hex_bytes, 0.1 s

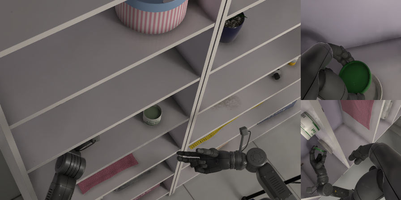R 222 1499 683, -85 -52 -11, -53 83 18, 82, tips 15 -2 125, 24 95 125, 6 95 126, -10 40 66, -22 39 59. L -166 1488 747, 20 85 49, 66 25 -71, 63, tips 15 -10 125, 24 -88 125, 7 -87 125, -10 -43 56, -22 -41 51. Camera 1539, 5 86 51, 100 -6 0

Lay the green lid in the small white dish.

8008008008008008002508008008008008008008008008008008008008008008007EE80A81B7FD7F17F2801800800800800800800800800800800800800800800800
